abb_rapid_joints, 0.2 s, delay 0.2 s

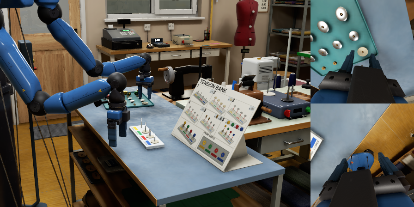R joints -9 23 91 0 -114 9, 555 -139 102, 0 0 -100, 0 -100 0, 94. L joints 51 31 69 0 -100 35, 422 631 52, 0 0 -100, 100 -7 0, 47. Torso joints 745. Base. Camera 1058 -1392 652, -26 92 -29, 96 27 1
T_ROB_R: MoveAbsJ [-9.1,23.1,90.9,0.0,-114.0,9.1], vmax, fine, tool0;
T_ROB_R: g_MoveTo 94.0;
T_ROB_L: MoveAbsJ [50.6,31.1,68.8,0.1,-99.7,35.5], vmax, fine, tool0;
T_ROB_L: g_MoveTo 47.0;
Set_torso [745.4];
Set_base [0.0,0.0,0.0];

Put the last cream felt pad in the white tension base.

T_ROB_L: MoveAbsJ [50.3,30.9,64.7,0.1,-95.5,35.7], vmax, fine, tool0;
